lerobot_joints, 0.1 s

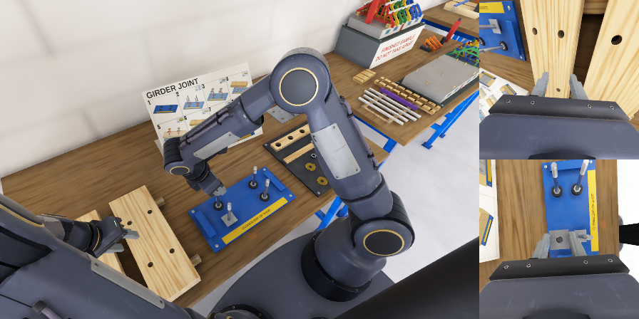R joints -35 53 1 92 -39 71 -29, 426 -34 119, 0 -44 -90, -100 -1 0, 39. L joints 6 29 -19 110 26 40 136, 429 253 97, 11 -42 -90, 5 91 -42, 42. Torso joints 582. Base. Camera 43 192 760, 51 -41 -76, -59 -80 3
{"right_j1.pos": -35.2, "right_j2.pos": 53.3, "right_j3.pos": 0.6, "right_j4.pos": 92.2, "right_j5.pos": -38.9, "right_j6.pos": 70.6, "right_j7.pos": -29.2, "right_grip.pos": 35, "left_j1.pos": 5.8, "left_j2.pos": 29.4, "left_j3.pos": -19.0, "left_j4.pos": 110.3, "left_j5.pos": 25.8, "left_j6.pos": 40.5, "left_j7.pos": 135.7, "left_grip.pos": 38, "t1.pos": 582.0, "forward.pos": 0.0, "left.pos": 0.0, "turn_left.pos": 0.0}

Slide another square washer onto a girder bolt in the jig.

{"right_j1.pos": -34.9, "right_j2.pos": 55.3, "right_j3.pos": 0.3, "right_j4.pos": 92.6, "right_j5.pos": -39.6, "right_j6.pos": 68.4, "right_j7.pos": -28.0, "right_grip.pos": 26, "left_j1.pos": 5.8, "left_j2.pos": 29.4, "left_j3.pos": -19.0, "left_j4.pos": 110.3, "left_j5.pos": 25.8, "left_j6.pos": 40.5, "left_j7.pos": 135.7, "left_grip.pos": 38, "t1.pos": 581.9, "forward.pos": 0.0, "left.pos": 0.0, "turn_left.pos": 0.0}
